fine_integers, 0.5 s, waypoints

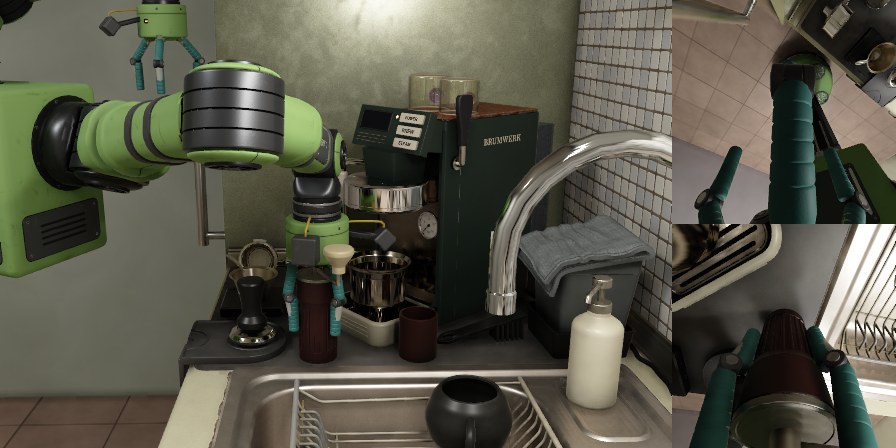R 202 -425 55, 0 0 -100, -32 -95 0, 52. L 413 -21 333, 0 0 -100, 0 -100 0, 102. Camera -604 -845 439, 87 42 -26, 44 -90 0
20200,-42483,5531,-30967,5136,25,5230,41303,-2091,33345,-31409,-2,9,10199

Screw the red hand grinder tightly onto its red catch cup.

21185,-46911,12213,-30988,5147,10,3793,41274,-2029,33370,-31415,-3,4,10200
